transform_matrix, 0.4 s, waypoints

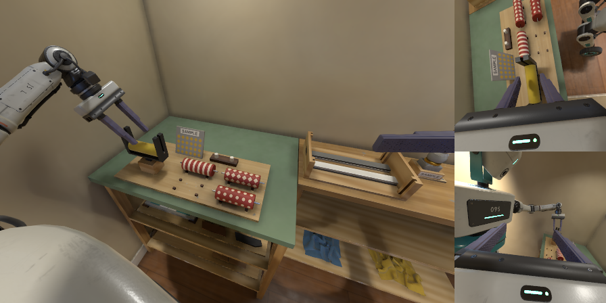R 354 -68 370, -44 90 -7, 89 44 8, 128. L 403 569 191, 31 -36 -88, -94 -22 -25, 53. Camera 143 46 509, 67 42 -62, 53 -85 0
right matrix: -0.103 0.893 -0.438 0.354 0.027 0.442 0.896 -0.068 0.994 0.081 -0.070 0.370; gripper: 0.128
left matrix: 0.105 -0.943 0.315 0.403 -0.908 -0.220 -0.356 0.569 0.405 -0.248 -0.880 0.191; gripper: 0.053

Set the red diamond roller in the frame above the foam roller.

right matrix: -0.104 0.893 -0.437 0.354 0.027 0.442 0.897 -0.068 0.994 0.081 -0.070 0.370
left matrix: 0.105 -0.944 0.311 0.420 -0.908 -0.218 -0.357 0.486 0.405 -0.245 -0.881 0.211; gripper: 0.056
